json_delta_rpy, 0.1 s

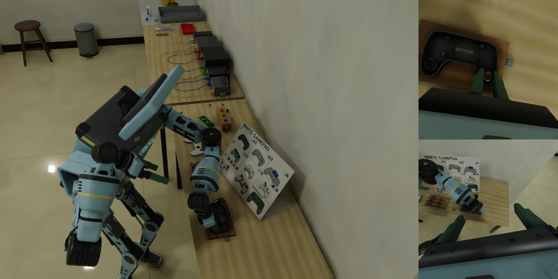R 363 -213 480, 66 45 -61, 72 -62 32, 110. L 523 -38 35, 33 20 -92, 54 -84 1, 19. Base. Camera 834 -958 1364, -28 72 -64, 93 38 2

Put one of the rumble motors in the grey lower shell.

{"left": {"position": {"x": 0.1, "y": 0.0, "z": -2.0}, "grip": 0.12}}
